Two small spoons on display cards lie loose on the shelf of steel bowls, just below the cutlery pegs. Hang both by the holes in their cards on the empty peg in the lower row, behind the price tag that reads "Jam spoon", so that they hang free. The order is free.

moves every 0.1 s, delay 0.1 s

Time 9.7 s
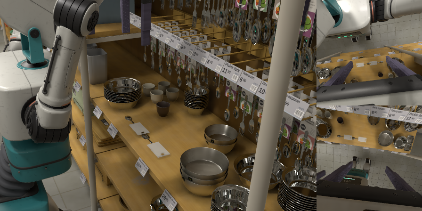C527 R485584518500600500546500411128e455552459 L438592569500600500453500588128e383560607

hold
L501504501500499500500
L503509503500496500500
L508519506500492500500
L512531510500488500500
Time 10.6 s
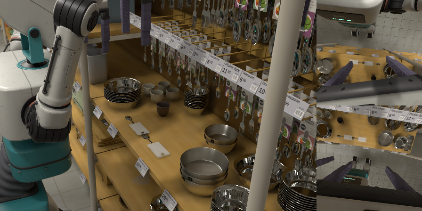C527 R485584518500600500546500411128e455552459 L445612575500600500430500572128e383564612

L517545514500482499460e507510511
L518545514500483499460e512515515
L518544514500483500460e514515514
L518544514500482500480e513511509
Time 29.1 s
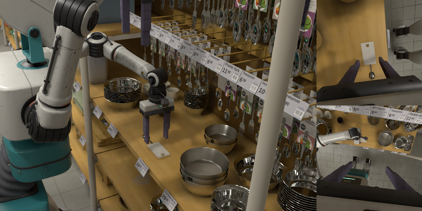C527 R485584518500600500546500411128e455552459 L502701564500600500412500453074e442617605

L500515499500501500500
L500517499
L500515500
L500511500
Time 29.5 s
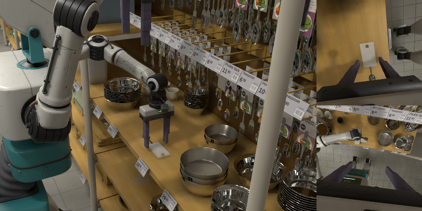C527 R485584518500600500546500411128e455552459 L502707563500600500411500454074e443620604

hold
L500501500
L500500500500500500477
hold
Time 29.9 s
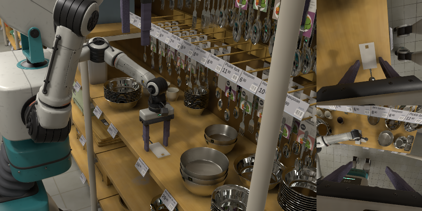C527 R485584518500600500546500411128e455552459 L502710563500600500411500454074e443622604

hold
hold
L500498500
L500491500
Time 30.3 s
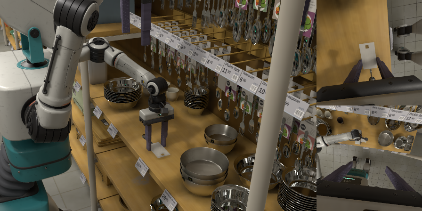C527 R485584518500600500546500411128e455552459 L502710563500600500411500454054e443622604

L501483500500500500495
L501480500
L500482500
L499489500
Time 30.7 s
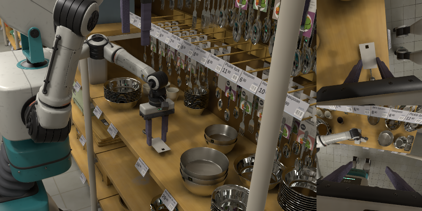C527 R485584518500600500546500411128e455552459 L503703563500600500411500454054e442619605

hold
hold
L501500500
L503496500500498499500
L506490499501495496500
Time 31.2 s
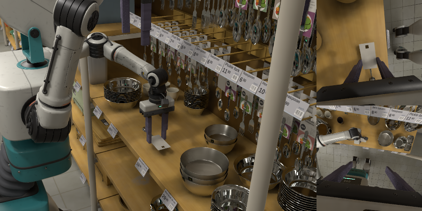C527 R485584518500600500546500411128e455552459 L503701563500600500411500454054e442617605

L512480499502491493500
L516473498502488491500
L517470498502486490500
L518469498503485489500
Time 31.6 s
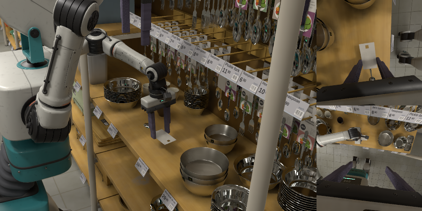C527 R485584518500600500546500411128e455552459 L507693563509600503419509443054e441612604

L518470497503486488500
L517471497502486487500
L516473496501487487500
L516474495501488487500
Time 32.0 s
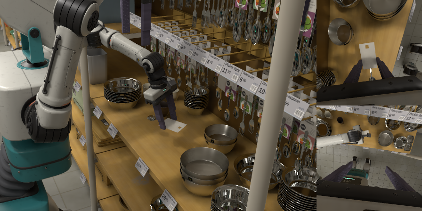C527 R485584518500600500546500411128e455552459 L515680562526596510437525427054e440603602

L515476494500488486500
L514478493500488485500e496482491
L513479492500490484500
L512480492500491484500
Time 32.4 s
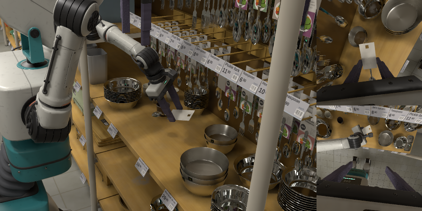C527 R485584518500600500546500411128e455552459 L522669559543588517458537417054e439596598

L512483492499491484500
L511484491499491484500
L510484490498492483500
L509484490498492483500
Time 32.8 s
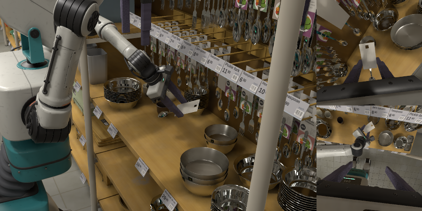C527 R485584518500600500546500411128e455553459 L527661555561576524480544412054e438591594

L509485490497493483500
L509485491496493483500
L508484492496494483500
L507484492495494483500
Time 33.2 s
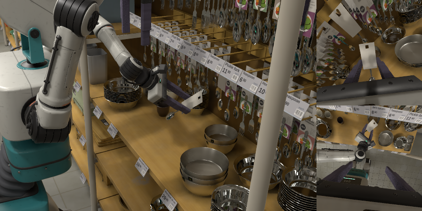C527 R485584518500600500546500411128e455553459 L531654551576559528502542409054e439589589

L507485491494495484500
L507485492494495484500
L506485493493496483500
L505485493493497483500
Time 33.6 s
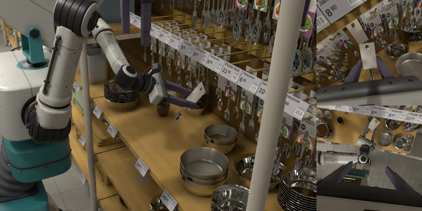C527 R485584518500600500546500411128e455553459 L534647547586541531519531407054e441590585

L505485494493497484500
L505486494493497484500e506506490
L505486494493496484500e506506488
L505486495493497485500
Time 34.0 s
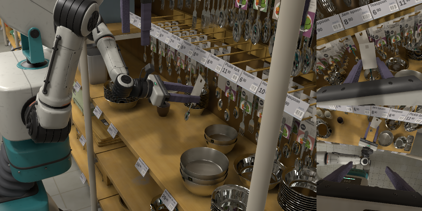C527 R485584518500600500546500411128e455552459 L537640544592521531529514405054e443592582

L503490496495498489500
L502494498497498493500
L503497500498499496500
L504499502
